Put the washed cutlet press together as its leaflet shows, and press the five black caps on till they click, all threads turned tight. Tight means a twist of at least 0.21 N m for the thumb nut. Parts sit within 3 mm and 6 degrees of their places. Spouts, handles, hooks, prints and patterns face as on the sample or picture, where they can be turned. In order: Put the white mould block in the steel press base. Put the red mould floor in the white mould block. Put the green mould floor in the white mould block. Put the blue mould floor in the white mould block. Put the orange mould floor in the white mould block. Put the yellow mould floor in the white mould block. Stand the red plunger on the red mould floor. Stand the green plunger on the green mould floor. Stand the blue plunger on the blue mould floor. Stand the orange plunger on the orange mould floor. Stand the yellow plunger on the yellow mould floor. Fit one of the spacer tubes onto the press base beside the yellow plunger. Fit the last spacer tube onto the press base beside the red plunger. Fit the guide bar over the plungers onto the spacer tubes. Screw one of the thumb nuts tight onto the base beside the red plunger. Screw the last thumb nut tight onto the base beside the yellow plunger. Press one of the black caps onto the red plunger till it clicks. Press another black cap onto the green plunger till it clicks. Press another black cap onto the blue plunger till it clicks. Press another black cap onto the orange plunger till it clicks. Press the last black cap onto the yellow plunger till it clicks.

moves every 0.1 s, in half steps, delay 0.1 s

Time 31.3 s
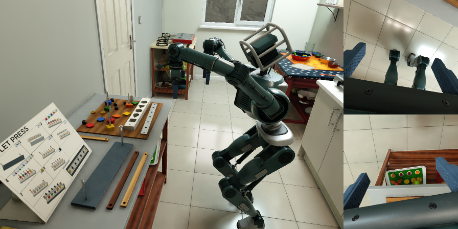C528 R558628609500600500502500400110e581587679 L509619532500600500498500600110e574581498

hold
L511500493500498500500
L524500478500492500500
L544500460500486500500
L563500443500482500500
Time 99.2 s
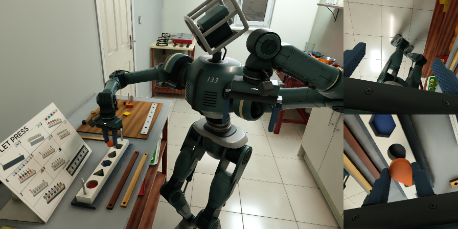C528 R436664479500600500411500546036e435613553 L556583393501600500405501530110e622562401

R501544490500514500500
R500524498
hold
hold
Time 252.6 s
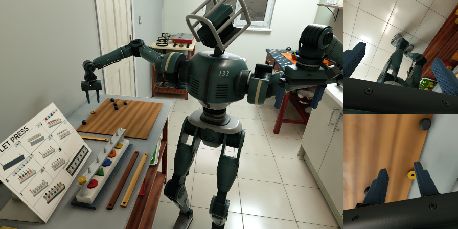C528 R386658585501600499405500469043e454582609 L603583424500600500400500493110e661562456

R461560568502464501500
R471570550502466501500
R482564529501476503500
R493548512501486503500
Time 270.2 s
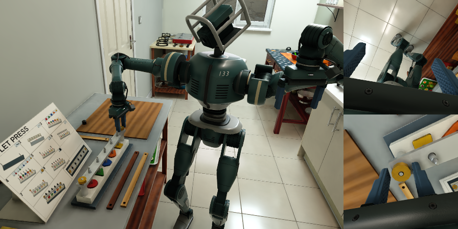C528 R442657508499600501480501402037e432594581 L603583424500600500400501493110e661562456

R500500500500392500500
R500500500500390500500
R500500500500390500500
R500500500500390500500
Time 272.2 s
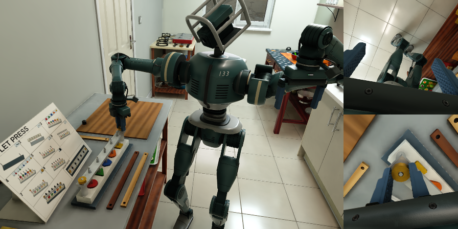C528 R442658508499600501563502422027e432594581 L603583424500600500400500493110e661562456

R500500500500538500500
R500500500500536500500
R500500500500536500500
R500500500500540500500
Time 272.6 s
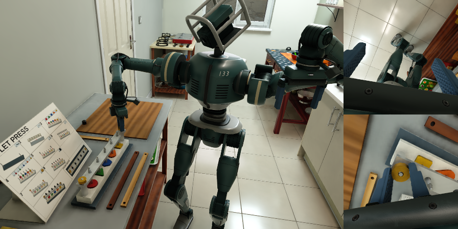C528 R442658508499600501538501408027e432594581 L603583424500600500400500493110e661562456

R499500502500566500500
R499500502500590500500
R499500502500576500500
R499500502500552500500
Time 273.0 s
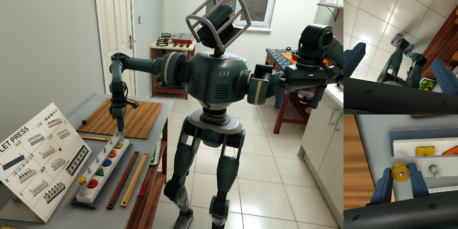C528 R442658508499600501486501401027e432594581 L603583424500600500400500493110e661562456

R499500502500540500500
R499500502500536500500
R499500502500536500500
R499500502500540500500
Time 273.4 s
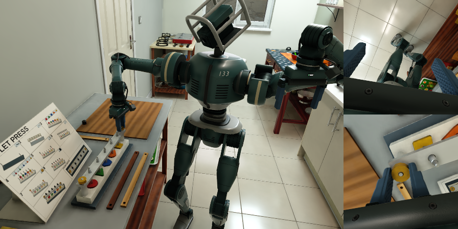C528 R442658508499600501458500409027e432594581 L603583424500600500400500493110e661562456

R499500502500566500500
R499500502500594500500
R499500502500606500500
R499500502500610500500
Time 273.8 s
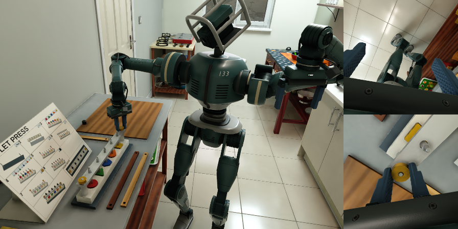C528 R442658508499600501413499451027e432594581 L603583424500600500400500493110e661562456

R499500502502610501500
R501500503502604501500
R501500503500580500500
R501500503500552500500
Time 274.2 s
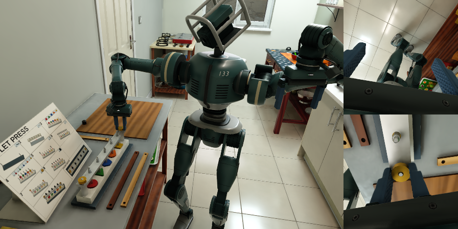C528 R442658508499600500402499521027e432594581 L603583424500600500400501493110e661562456

R501500503500538500500
R501500503500536500500
R501500503502536501500
R501500503503540499500
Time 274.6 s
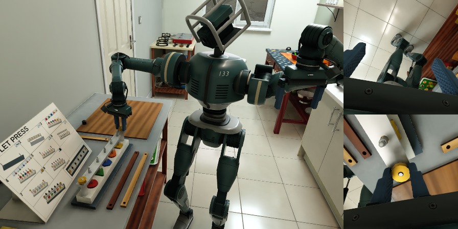C528 R442658508499600500412499548027e432594581 L603583424500600500400501493110e661562456

R501500503501566498500
R501500503500594500500
R501500503500606500500
R501500503500610500500
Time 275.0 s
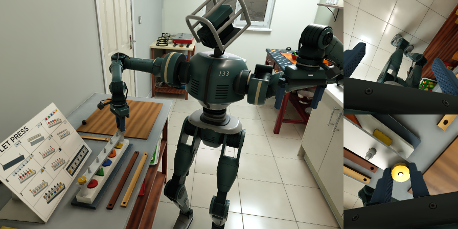C528 R442658508499600500457499590027e432593581 L603583424500600500400501493110e661562456

R502500501501610498500
R502500501501610498500
R502500501500610500500
R502500501500604500500
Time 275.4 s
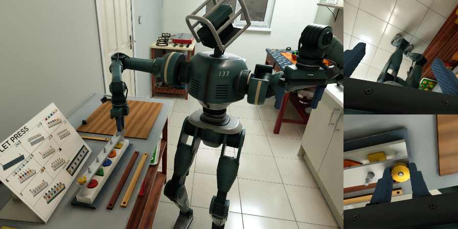C528 R442658508499600501538500593027e432593581 L603583424500600500400501493110e661562456

R502500501500578500500
R502500501501552498500
R502500501501540498500
R502500501500536500500
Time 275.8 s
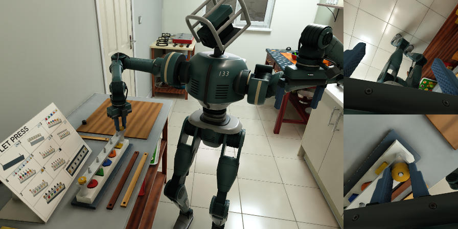C528 R442658508499600501575501566027e432593581 L603583424500600500400501493110e661562456

R502500501500536500500
R502500501500534500510
R500500500500522500500
R500498500500500500500
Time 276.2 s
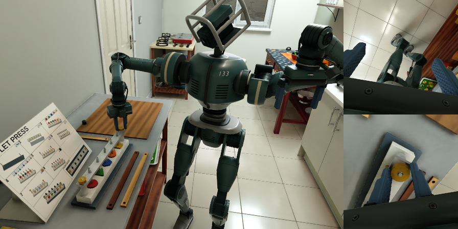C528 R442658508499600501588501547037e432593581 L603583424500600500400500493110e661562456

R500500500500456500500
R500500500500414500500
R498500499500394500500
R498500499500390500500
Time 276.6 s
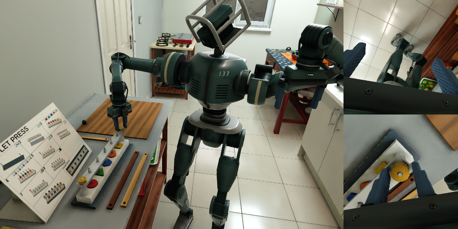C528 R442658508499600501552500585037e432593581 L603583424500600500400500493110e661562456

R500500500500390500500
R500500500500390500500
R500500500500390500500
R500500500500392500500
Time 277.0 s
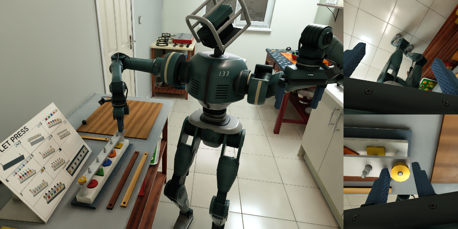C528 R442658508499600501473499596037e432594581 L603583424500600500400500493110e661562456

R500500500500392500500
R500500500500390500500
R500500500498390499500
R500500500498390499500
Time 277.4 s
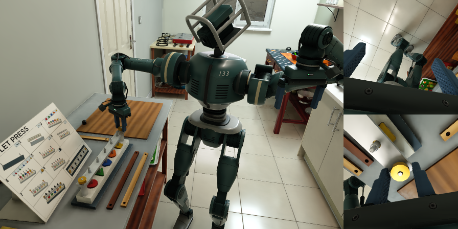C528 R442658508499600501411499546037e432593581 L603583424500600500400500493110e661562456

R500500500500390500500
R500500500500390500500
R500500500500390500500
R500500500500392500500
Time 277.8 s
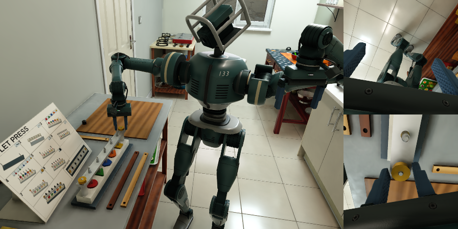C528 R442658508499600501406499466037e432593581 L603583424500600500400500493110e661562456

R500500500500392500500
R500500500500390500500
R500500500500390500500
R500500500500390500500
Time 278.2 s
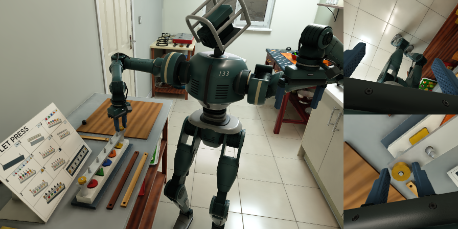C528 R442658508499600501461500408037e432594581 L603583424500600500400500493110e661562456

R500500500500390500500
R500500500500390500500
R500500500500390500500
R500500500500392500500
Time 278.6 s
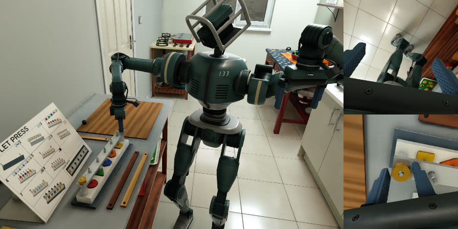C528 R442658508498600501541501409037e432593581 L603583424500600500400500493110e661562456

R500500500500392500500
R500500500501390498500
R500500500501390498500
R500500500500398500487
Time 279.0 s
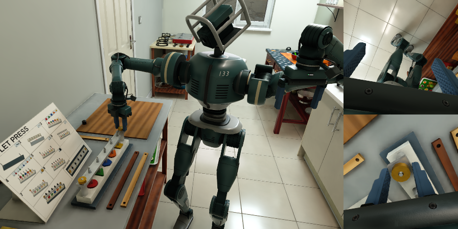C528 R442658508499600501595501468037e432594581 L603583424500600500400500493110e661562456

R500500500500434500500
R500500500500474500500
hold
hold
